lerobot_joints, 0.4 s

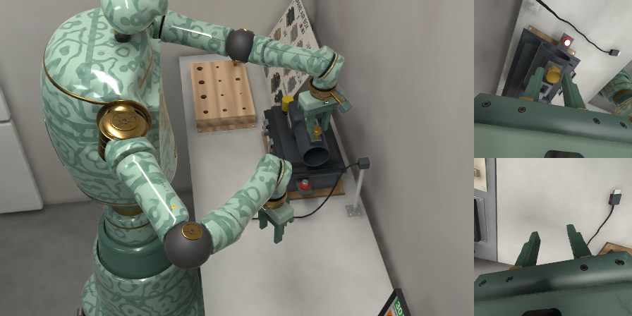R joints 84 68 -91 122 110 -99 51, 387 -309 181, 1 -1 -100, -55 84 -1, 46. L joints 81 -10 -55 53 110 -142 -144, 540 -43 274, -1 0 -100, -95 -32 1, 32. Torso joints 363. Base. Camera 245 -1229 1397, 5 70 -72, 100 -7 -1
{"right_j1.pos": 84.0, "right_j2.pos": 68.5, "right_j3.pos": -90.9, "right_j4.pos": 122.0, "right_j5.pos": 109.6, "right_j6.pos": -98.9, "right_j7.pos": 51.3, "right_grip.pos": 42, "left_j1.pos": 81.4, "left_j2.pos": -10.2, "left_j3.pos": -54.5, "left_j4.pos": 53.1, "left_j5.pos": 109.6, "left_j6.pos": -141.5, "left_j7.pos": -143.9, "left_grip.pos": 29, "t1.pos": 362.6, "forward.pos": 0.0, "left.pos": 0.0, "turn_left.pos": 0.0}

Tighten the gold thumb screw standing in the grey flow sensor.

{"right_j1.pos": 84.0, "right_j2.pos": 68.5, "right_j3.pos": -90.9, "right_j4.pos": 122.0, "right_j5.pos": 109.6, "right_j6.pos": -99.0, "right_j7.pos": 51.3, "right_grip.pos": 42, "left_j1.pos": 82.7, "left_j2.pos": -9.2, "left_j3.pos": -57.6, "left_j4.pos": 53.3, "left_j5.pos": 111.3, "left_j6.pos": -138.6, "left_j7.pos": -124.1, "left_grip.pos": 29, "t1.pos": 362.6, "forward.pos": 0.0, "left.pos": 0.0, "turn_left.pos": 0.0}
